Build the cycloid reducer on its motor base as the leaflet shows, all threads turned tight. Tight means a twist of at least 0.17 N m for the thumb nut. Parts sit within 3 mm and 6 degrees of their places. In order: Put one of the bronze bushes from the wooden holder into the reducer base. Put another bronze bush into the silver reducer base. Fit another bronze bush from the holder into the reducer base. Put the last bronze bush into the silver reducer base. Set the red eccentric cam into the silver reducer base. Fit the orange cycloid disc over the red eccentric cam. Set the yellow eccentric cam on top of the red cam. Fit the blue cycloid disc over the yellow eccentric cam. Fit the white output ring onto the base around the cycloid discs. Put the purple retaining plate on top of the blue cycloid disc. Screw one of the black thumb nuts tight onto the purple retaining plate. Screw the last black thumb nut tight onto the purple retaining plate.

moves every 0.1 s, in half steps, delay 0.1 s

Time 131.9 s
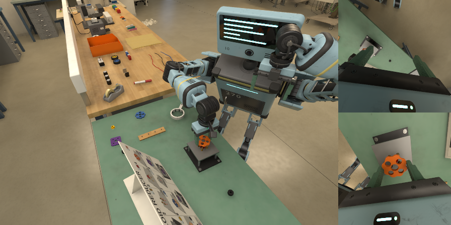C543 R528676390500600501409500459062e497620459 L590613397500600500582500443110e655594378

hold
R500502500
hold
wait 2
R500502500
R500506500498498499500
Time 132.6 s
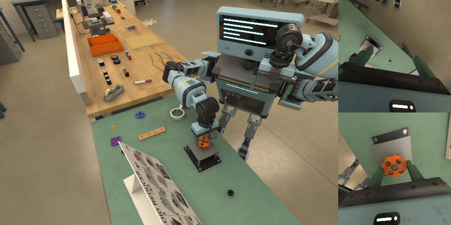C543 R528677389500600500409500459062e497621459 L590613397500600500582500443110e655594378

R500508500
R500510500
R500510500
R500512500
R500510500
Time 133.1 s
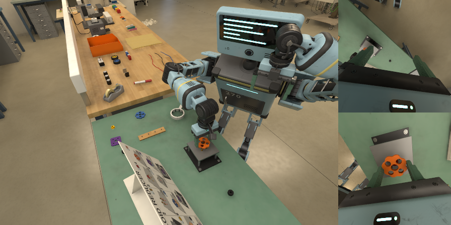C543 R528679389500600500409500458062e496622459 L590613397500600500582500443110e655594378

R500510500
R500510500
R500512500
R500512500
R500512500
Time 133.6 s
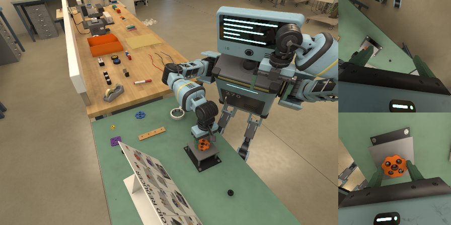C543 R528682389500600500409500458062e496623459 L590613397500600500582500443110e655594378

R500510500
R500510500
R500512500
R500512500
R500508500
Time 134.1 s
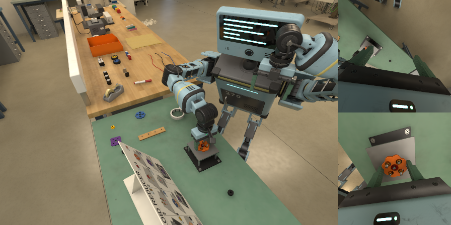C543 R528685389500600500409500458062e495625459 L590613397500600500582500443110e655594378

hold
hold
R500502500500500500514
hold
hold
hold
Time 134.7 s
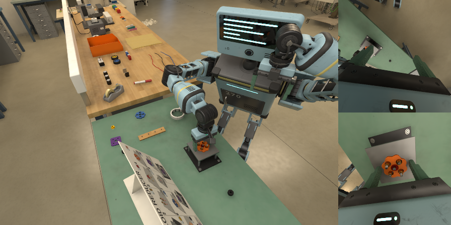C543 R528686389500600500409500458076e495625459 L590613397500600500582500443110e655594378

R500492500
R500474500e506480501
R499448502
R498426503
R485422514
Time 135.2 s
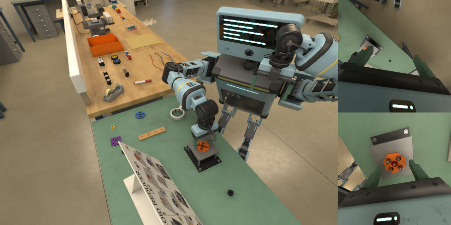C543 R528678390500600500409500458076e496622459 L590613397500600500582500443110e655595379

R460434533
R448452542
R452470539
R472486525
R487494511502500501500
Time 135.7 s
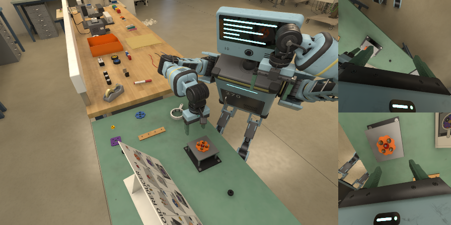C543 R518664398500600499409500458076e491616469 L590613397500600500582500443110e655594379

hold
hold
hold
B504498500
B514492500
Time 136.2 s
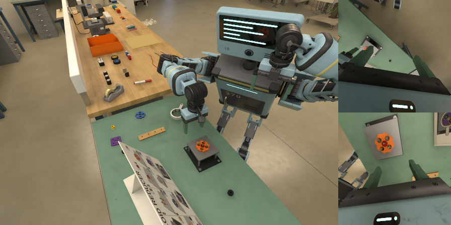C543 R517664399500600500409500458076e490615470 L590613397500600500582500443110e655594379

B527484501
R493506496 B539477501
B544473501
B544473500
B537478500
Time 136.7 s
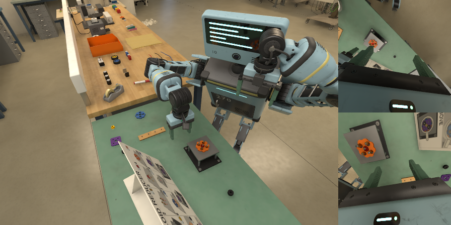C543 R499664390500600500409500458076e474615462 L571613388500600500582500443110e639594371

B524486500
B510494501
hold
hold
hold
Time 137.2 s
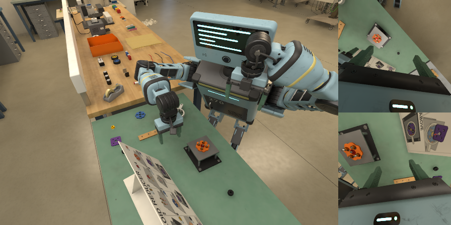C543 R490664386500600500409500458076e462615457 L562613384500600500583500444110e627594366

hold
hold
hold
hold
R480504511500494500466 L515504490
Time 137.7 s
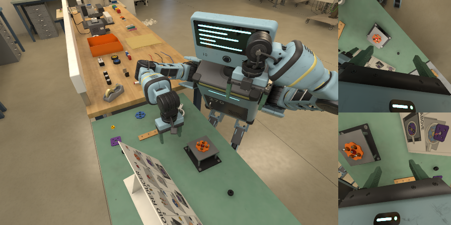C543 R490664386500600500409500458076e462615457 L562613384500600500583500444110e627594366

R457512523500488500500 L535508476
R431518539500480500500 L557514461e564516493
R413522551500474500500 L575518451e586516499
R402524559500470500500 L583524448e594522501
R399524560500470500500 L579530451e587530501
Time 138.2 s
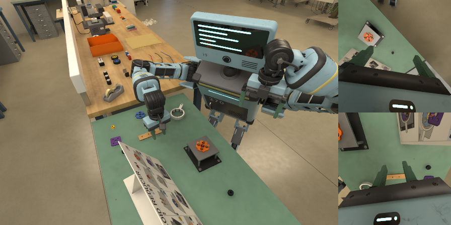C543 R474668396500600500418500443042e454619467 L576617375500600500583500444110e640598364

R397526559500470500500 L561534461e566530501
R397526559500470500500 L538534474
R396526560502470501500 L517520487
R396526560502470501500e482522563
R396524560499470502500e486518561
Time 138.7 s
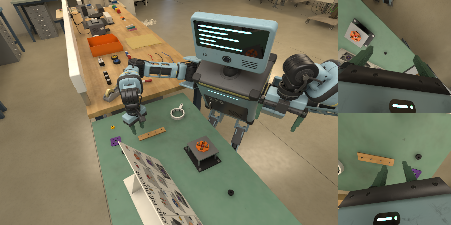C543 R446676412500600500437500422042e445627487 L588624367500600500583500444110e655605364

R397524559499470502500e489520559
R397526559500468500500
R400526558500468500500
R398524557499470502500 L500500500
R397528559501470503500
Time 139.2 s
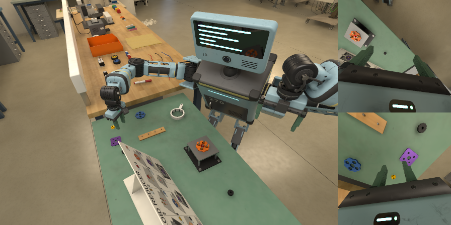C543 R419682429501600500462500407042e442633501 L588624367500600500583500444110e655605364

R404532555502470501500
R414536550500472500500e499512509
R438536536499480502500e498508503
R466532520501486503500
R484520507
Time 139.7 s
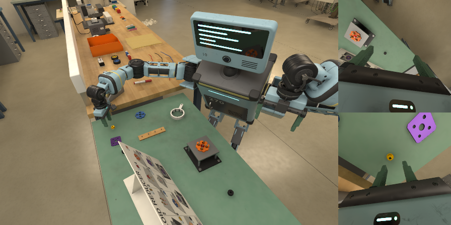C543 R397691443500600500484500401042e442637505 L588624368500600500583500444110e655605364

hold
hold
hold
hold
R518514506498504499500
R531528511498506499500
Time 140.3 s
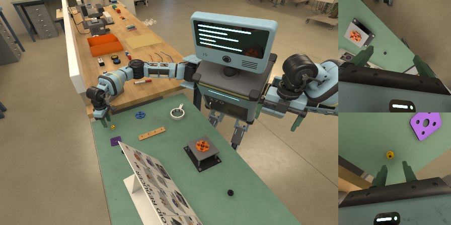C543 R396693443500600500486500401042e441638505 L588624368500600500583500444110e655605364

R524540511500506500500
R511542504500506500500
R504530500
R503510499500500500467
hold
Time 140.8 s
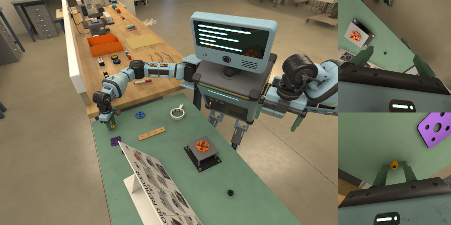C543 R401702445500600500482500402042e441642510 L588624367500600500583500444110e655605364

hold
hold
hold
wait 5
R500496500
R500478500
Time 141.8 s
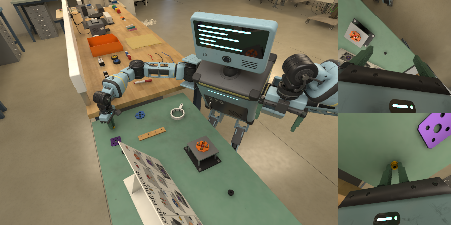C543 R401702445500600500482500402018e441642510 L588624368500600500583500444110e655605364

R509458496500502500500
R544450484500508500500
R581454468500516500500
R600464458501522498500e502482497
R607472455501524498500e501482487
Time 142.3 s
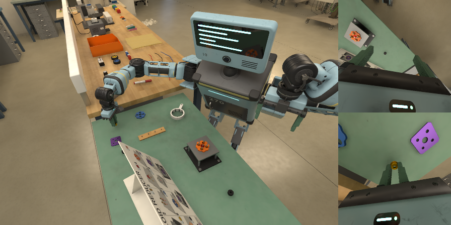C543 R410692441499600500476499403018e442639511 L588624368500600500583500444110e655605364

R608478456501524498500e501480478
R611478455501522498500
R611476455501522498500
R612476454500524500500
R609478454498524499500
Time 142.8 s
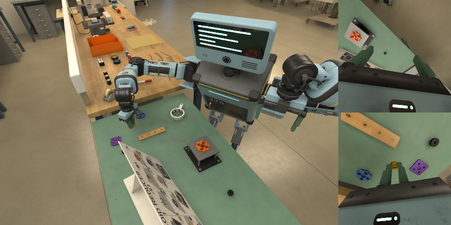C543 R439685428500600500455500411018e442634504 L588624368500600500583500444110e655605364

R611478455498524499500
R609478454501522498500e513470434
R609478454501522498500e519466428
R609478454498524499500e524466426
R611478455498524499500
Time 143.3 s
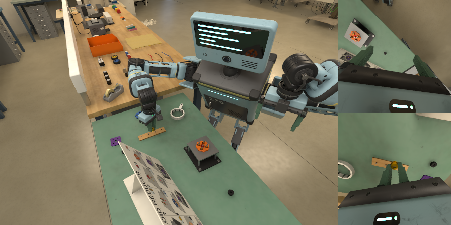C543 R469679415500600500437500422018e445627487 L588624368500600500583500444110e655605364

R612476454500524500500
R609478454501524498500
R611478455499524497500e551468419
R609478454498522499500e558466423
R611480455500522500500e567470419
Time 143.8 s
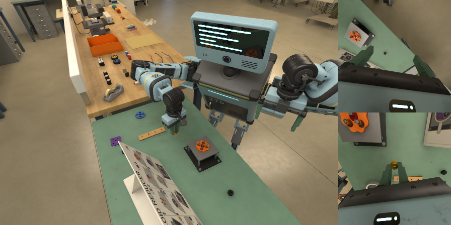C543 R498673402500600500421500439018e455619465 L588624367500600500583500444110e655605364

R608486456500522500500e571474425
R603502458498522499500
R591520462498522499500
R555536476501514498500
R519540490500506500500
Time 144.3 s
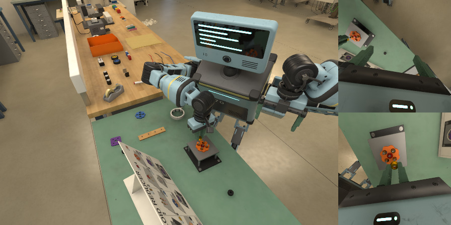C543 R526672390500600500410500456018e473613445 L588624368500600500583500444110e655605364

R501526498498502499500
R499508502
hold
hold
hold
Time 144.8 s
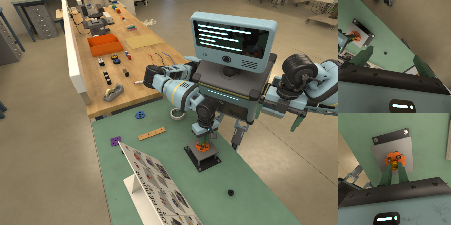C543 R529677389500600500409500459018e475616443 L588624368500600500583500444110e655605364

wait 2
R500502500
R499504497
R499506497
R500508500
R500510500
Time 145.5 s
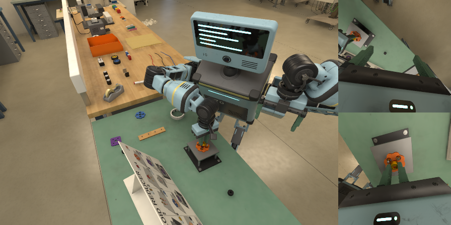C543 R529678389500600500409500459018e475616443 L588624368500600500583500444110e655605364

R500510500
R500508500
R500510500
R500508500
hold
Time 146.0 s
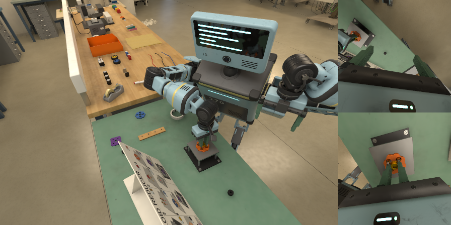C543 R529681389500600500409500459018e474618442 L588624368500600500583500444110e655605364

hold
R500500500500500500510
hold
hold
hold
R500496500
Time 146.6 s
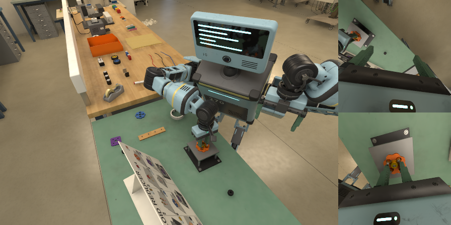C543 R529681389500600500409500459028e474618442 L588624368500600500583500444110e655605364

R500478500
R493458505500500500540
R463462532500500500540
R429480559500498500540e439486566
R410498575500496500540e423498585
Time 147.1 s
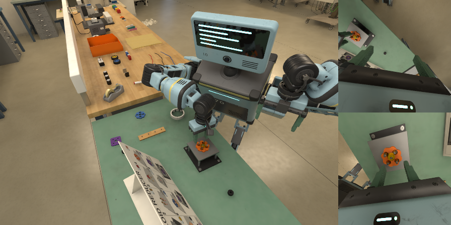C543 R524674393500600500409500459056e472615446 L588624367500600500583500444110e655605364

R407510578500496500526e424510592
R406518580502496501500e427518599
R406518580502496501500e436522604
R406518580502496501500e442528609
R406518580500496500500e453530614
